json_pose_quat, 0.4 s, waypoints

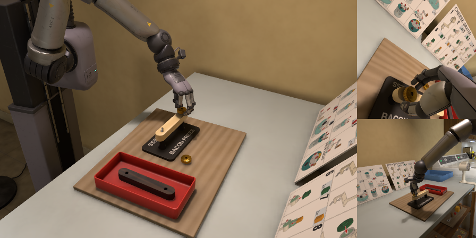R 501 -149 93, 0 0 -100, 81 -59 0, 35, tips 13 16 104, 20 63 105, 5 63 105, -8 34 54. Base. Camera 682 -906 559, -21 81 -54, 97 26 3
{"arm": {"position": [0.501, -0.149, 0.093], "rotation": [0.001, 0.892, 0.452, -0.003], "gripper": 0.035, "thumb": [0.013, 0.016, 0.104], "index": [0.020, 0.063, 0.105], "middle": [0.005, 0.063, 0.105], "ring": [-0.008, 0.034, 0.054]}, "base": [0.000, 0.000, 0.000]}

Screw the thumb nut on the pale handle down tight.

{"arm": {"position": [0.499, -0.148, 0.092], "rotation": [-0.003, 0.568, 0.823, -0.001], "ring": [-0.008, 0.034, 0.055]}}
